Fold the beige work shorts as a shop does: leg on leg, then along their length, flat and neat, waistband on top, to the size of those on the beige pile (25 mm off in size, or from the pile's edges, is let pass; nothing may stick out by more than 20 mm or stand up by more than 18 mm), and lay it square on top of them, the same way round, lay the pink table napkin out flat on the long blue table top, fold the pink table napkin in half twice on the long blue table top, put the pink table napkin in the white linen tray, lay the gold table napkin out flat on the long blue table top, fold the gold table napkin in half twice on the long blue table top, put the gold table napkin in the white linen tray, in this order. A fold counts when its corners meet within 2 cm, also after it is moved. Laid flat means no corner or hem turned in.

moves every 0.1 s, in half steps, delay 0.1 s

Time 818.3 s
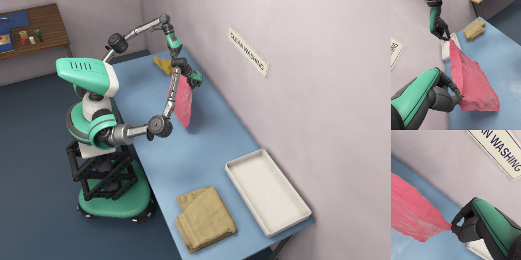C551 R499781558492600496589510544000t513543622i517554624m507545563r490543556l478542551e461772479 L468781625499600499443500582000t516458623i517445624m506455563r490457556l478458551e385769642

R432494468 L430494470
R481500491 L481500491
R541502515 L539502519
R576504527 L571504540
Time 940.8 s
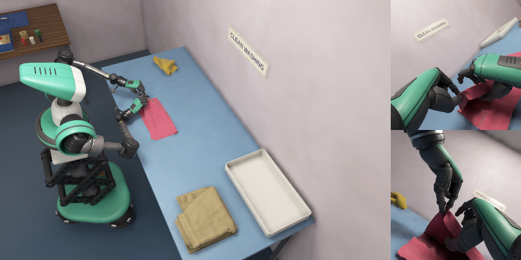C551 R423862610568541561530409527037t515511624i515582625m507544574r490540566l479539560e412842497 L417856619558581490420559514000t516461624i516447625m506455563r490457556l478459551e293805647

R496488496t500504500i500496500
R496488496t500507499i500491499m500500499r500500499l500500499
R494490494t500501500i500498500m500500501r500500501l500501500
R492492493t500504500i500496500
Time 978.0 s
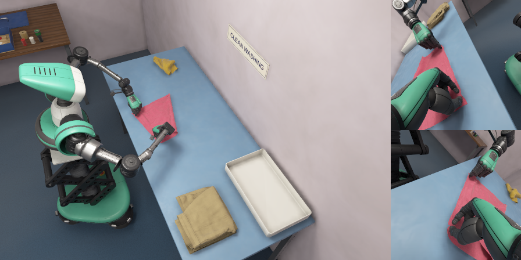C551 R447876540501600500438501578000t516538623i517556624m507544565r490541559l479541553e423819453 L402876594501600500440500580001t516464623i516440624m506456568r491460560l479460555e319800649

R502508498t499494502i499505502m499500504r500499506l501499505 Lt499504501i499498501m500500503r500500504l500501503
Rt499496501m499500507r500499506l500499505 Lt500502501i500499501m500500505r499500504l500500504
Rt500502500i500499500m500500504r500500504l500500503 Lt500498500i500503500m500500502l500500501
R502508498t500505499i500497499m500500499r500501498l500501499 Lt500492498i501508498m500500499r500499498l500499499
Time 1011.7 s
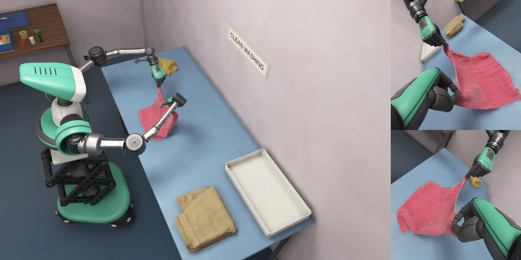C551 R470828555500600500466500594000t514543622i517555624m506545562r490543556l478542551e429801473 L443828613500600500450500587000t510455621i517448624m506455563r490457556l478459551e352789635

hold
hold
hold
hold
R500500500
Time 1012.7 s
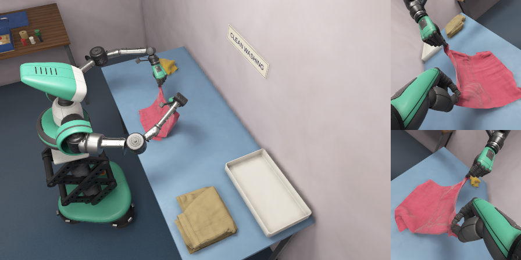C551 R473829556500600500466500594000t514543622i516555624m506545562r490543556l478542551e432801475 L446828614500600500450500587000t510455621i517448624m506455563r490457556l478459551e355789636

B530500499
B533500499
B534500500
B534500500
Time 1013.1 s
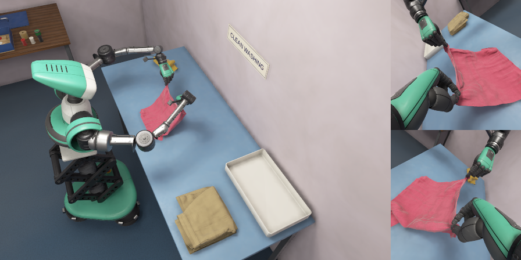C551 R484829561500600500466500594000t514543622i517555624m506545562r490543556l478542551e443801480 L458829619500600500450500587000t510455621i517448624m506455563r490457556l478459551e366789641

B533500500
R498498500 L498498500 B531500499
B527500499
B523500499
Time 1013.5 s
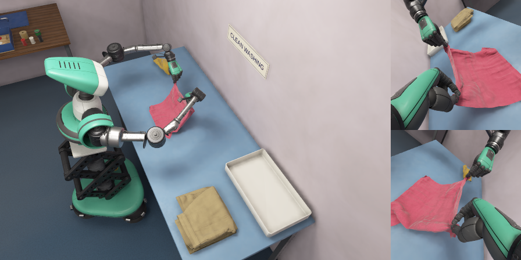C551 R496829566500600500466500594000t514543622i517555624m506545562r490543556l478542551e455801486 L469829624500600500451500587000t510455621i517448624m506455563r490457556l478459551e379789647

B517500500
B511500500
hold
hold
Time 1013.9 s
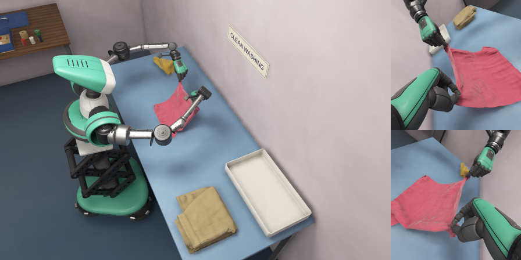C551 R505830570500600500466500594000t514543622i517555624m506545562r490543556l478542551e462801489 L478829628500600500451500587000t510455621i517448624m506455563r490457556l478459551e386789650

hold
hold
hold
hold
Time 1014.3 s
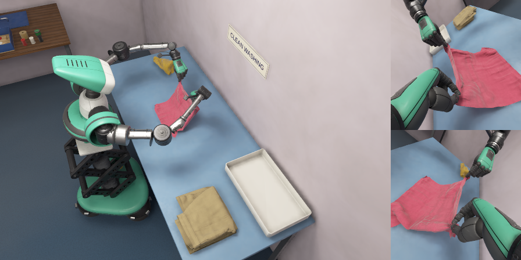C551 R504829570500600500466500594000t514543622i517555624m506545562r490543556l478542551e462801489 L478829628500600500451500587000t510455621i517448624m506455563r490457556l478459551e386789650

hold
hold
R496490498 L496490498
R496482498 L496482498
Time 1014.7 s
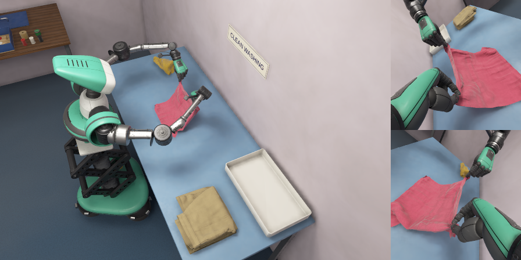C551 R504829570500600500466500594000t514543622i517555624m506545562r490543556l478542551e462801489 L478829628500600500451500587000t510455621i517448624m506455563r490457556l478459551e386789650

R494472498 L494472496
R492464497 L492464497
R492454497 L490456495
R492450497 L490450495
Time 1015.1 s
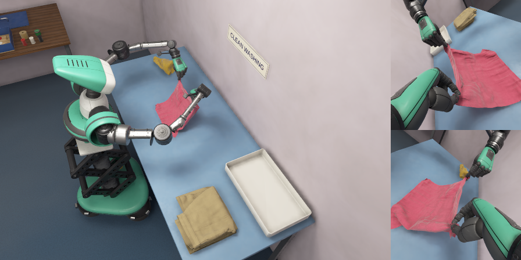C551 R503825570500600500466500594000t514543622i517555624m506545562r490543556l478542551e462799489 L477825628500600500451500587000t510455621i517448624m506455563r490457556l478459551e386787650

R492446497 L492446497
R492446497 L492446497
R494446496 L494448496e499472492
R494448498 L496446496
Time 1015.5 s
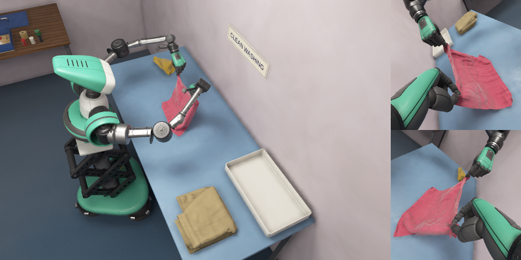C551 R502813569500600500466500594000t514543622i517555624m506545562r490543556l478542551e462794490 L475813627500600500451500587000t510455621i517448624m506455563r490457556l478459551e385784649

R496446498 L496446498
R496446498 L496446498500498500500
R496446498e495464512 L496448498
R496446498 L496448498
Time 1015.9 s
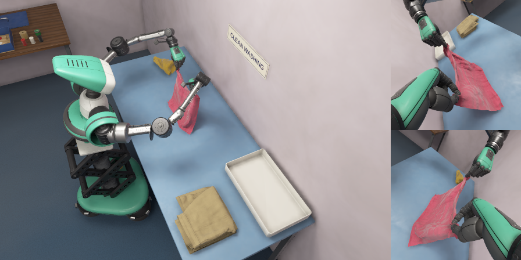C551 R501802569500600500466500594000t514543622i517555624m506545562r490543556l478542551e462789492 L474802626500600500450500587000t510455621i517448624m506455563r490457556l478459551e386778647

R496446498 L496446498
R496448498 L496446498
R498454500 L498452498
R500458498 L500458498
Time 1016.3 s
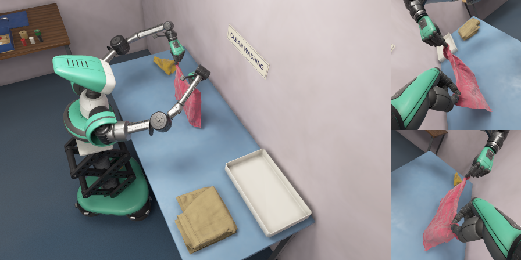C551 R500791568500600500466500594000t514543622i517555624m506545562r490543556l478542551e460782496 L473791626500600500450500587000t510455621i517448624m506455563r490457556l478459551e388774644

R498468500 L500468500
R498478500 L498478500
R500488500
hold
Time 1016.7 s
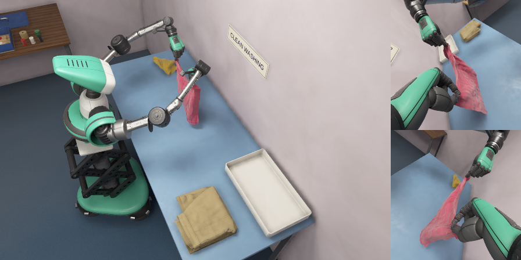C551 R500785568500600500466500594000t514543622i517555624m506545562r490543556l478542551e459778499 L473785626500600500450500587000t510455621i517448624m506455563r490457556l478459551e390771640

hold
hold
L500498500
Le498494498
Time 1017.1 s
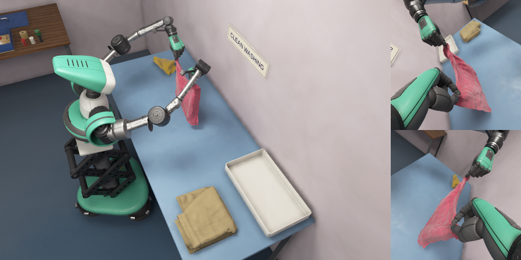C551 R500784568500600500466500594000t514543622i517555624m506545562r490543556l478542551e458777500 L473784626500600500450500587000t510455621i517448624m506455563r490457556l478459551e390771640

hold
hold
hold
hold
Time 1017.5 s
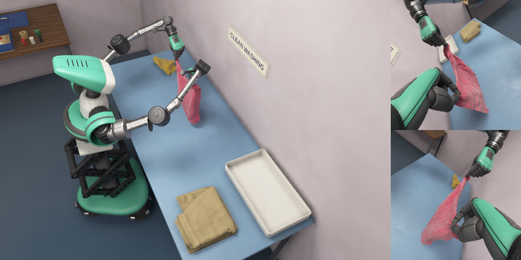C551 R500784568500600500466500594000t514543622i517555624m506545562r490543556l478542551e458777500 L473784626500600500450500587000t510455621i517448624m506455563r490457556l478459551e390770640

hold
hold
hold
hold
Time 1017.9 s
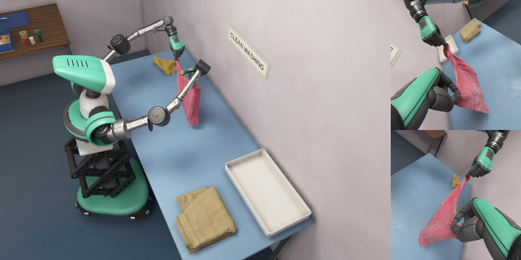C551 R500784568500600500466500594000t514543622i517555624m506545562r490543556l478542551e458777500 L473784626500600500450500587000t510455621i517448624m506455563r490457556l478459551e390770640

hold
hold
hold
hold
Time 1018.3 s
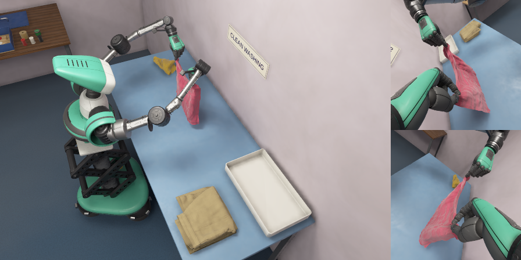C551 R500784568500600500466500594000t514543622i517555624m506545562r490543556l478542551e458777500 L473784626500600500450500587000t510455621i517448624m506455563r490457556l478459551e390770640

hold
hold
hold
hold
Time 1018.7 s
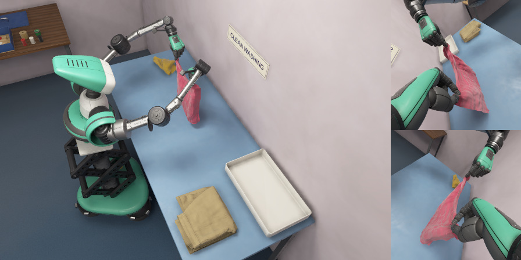C551 R500784568500600500466500594000t514543622i517555624m506545562r490543556l478542551e458777500 L473784626500600500450500587000t510455621i517448624m506455563r490457556l478459551e390770640

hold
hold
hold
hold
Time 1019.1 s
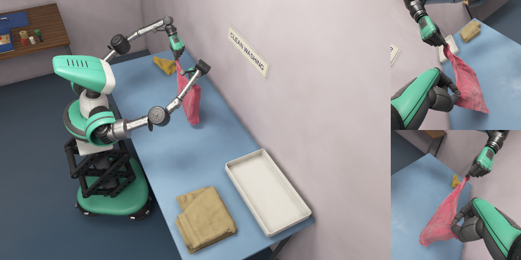C551 R500784568500600500466500594000t514543622i517555624m506545562r490543556l478542551e458777500 L473784626500600500450500587000t510455621i517448624m506455563r490457556l478459551e390770640

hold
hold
R506500502 L506500502
R514502505 L512504507
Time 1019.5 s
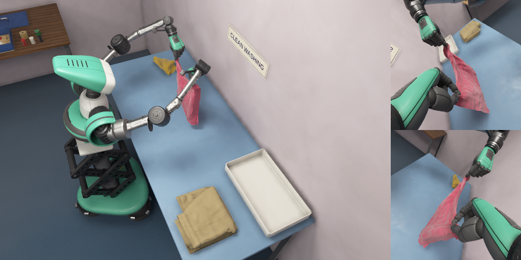C551 R500784568500600500466500594000t514543622i517555624m506545562r490543556l478542551e458777500 L473784626500600500450500587000t510455621i517448624m506455563r490457556l478459551e390770640

R523510509 L521512513
R525518508 L523520515
R510528503502500498500 L508528507
R492536495 L488536497
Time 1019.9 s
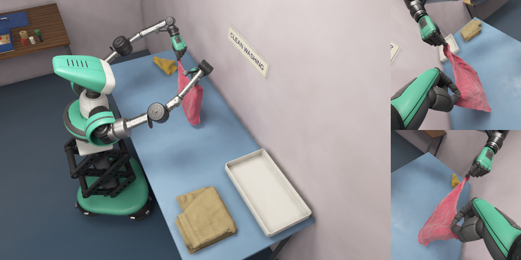C551 R504785569500600500466500594000t514543622i517555624m506545562r490543556l478542551e457776505 L477785628500600500450500587000t510455621i517448624m506455563r490457556l478459551e394771636

R473538484 L471536488
R463534480e514538433 L463532482e449516549
R461532481e508530435 L461530482e449512543
R461534482 L461532482
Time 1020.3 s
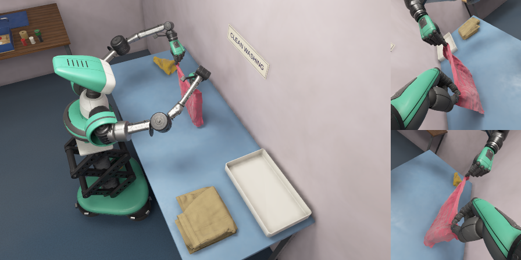C551 R500794567501600500466500594000t514543622i516555624m506545562r490543556l478542551e461784493 L473794626500600500450500587000t510455621i517448624m506455563r490457556l478459551e386775645

R463536482 L461536482
R463536482 L463536482
R463536482 L463536482
R463536482 L463534482
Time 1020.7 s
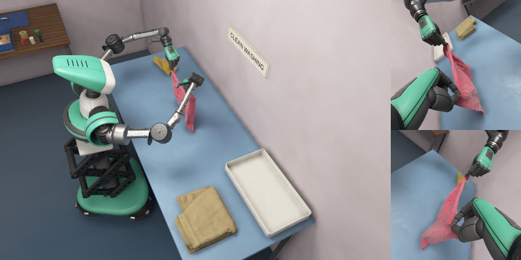C551 R492801564501600500466500594000t514543622i516555624m506545562r490543556l478542551e461791482 L465801623500600500450500587000t510455621i517448624m506455563r490457556l478459551e377779653

R465536482 L463534484
R465536482 L465536484
R465536482 L465536484e465510518
R465536482 L463536482e465508514
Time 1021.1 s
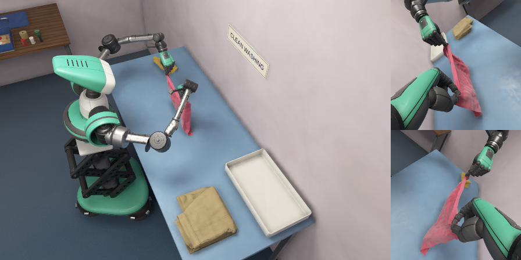C551 R485809560501600501466500594000t514543622i516555624m506545562r490543556l478542551e460796473 L457809619500600500450500587000t510455621i517448624m506455563r490457556l478459551e369783658

R463536482 L463534482
R463536482 L463534482
R463534482 L463534482
R463534482 L463536482
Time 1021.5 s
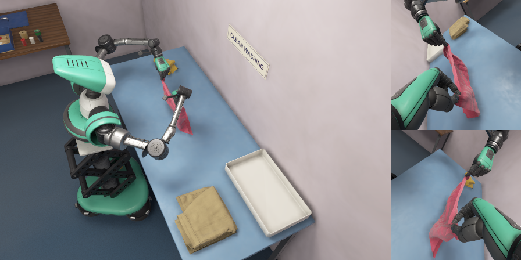C551 R478816557501600501466500594000t514543622i516555624m506545562r490543556l478542551e457800465 L450816616500600500450500587000t510455621i517448624m506455563r490457556l478459551e362785661

R463534482e484506465 L463534484
R465534482 L463534482
R467530484 L467532484
R471526486 L471526486
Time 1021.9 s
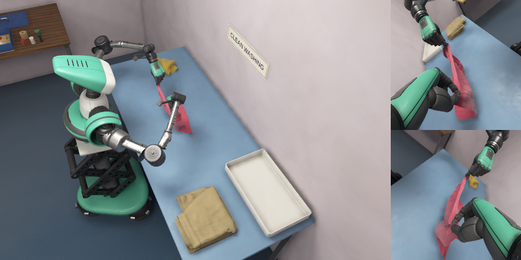C551 R469824553501600501466500594000t514543622i516555624m506545562r490543556l478542551e454802457 L441824612500600500450500587000t510455621i517448624m506455563r490457556l478459551e355788663

R477520489 L477518489
R484514493 L484514493
R492506497
hold
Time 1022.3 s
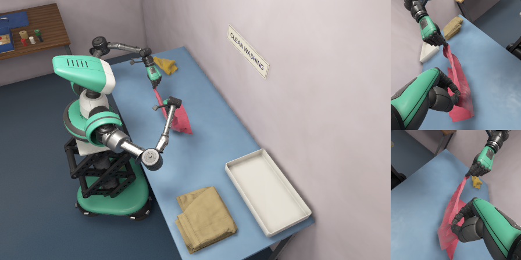C551 R464829551501600501466500594000t514543622i516555624m506545562r490543556l478542551e451804453 L437829609500600500450500587000t510455621i517448624m506455563r490457556l478459551e351790664

hold
hold
hold
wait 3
R500500500 L502500502
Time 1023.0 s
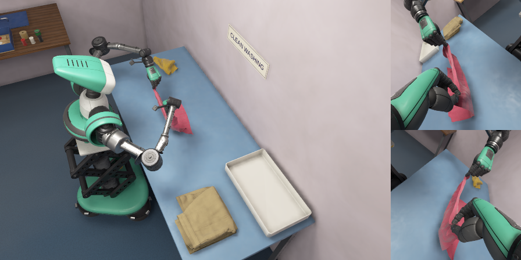C551 R464829551501600501466500594000t514543622i516555624m506545562r490543556l478542551e451804453 L436829609500600500450500587000t510455621i517448624m506455563r490457556l478459551e351790664

R502500500
R504500502 L504500502 B499500500
R506500504 L506498502 B497500500
R508498503 L508498503 B495500500
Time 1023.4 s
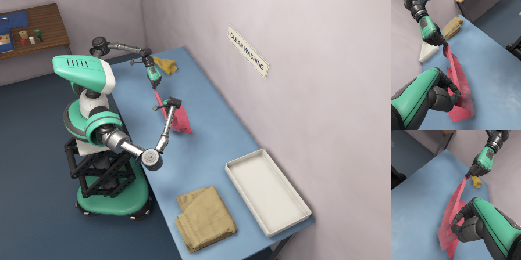C551 R464829551501600501466500594000t514543622i516555624m506545562r490543556l478542551e451804453 L437829610500600500450500587000t510455621i517448624m506455563r490457556l478459551e351790664

R508498503 L508498503 B494500500
R510498505 L510500505e510492497 B493500500
R516500507 L514500507 B491500500
R519500509 L519498509 B490500500
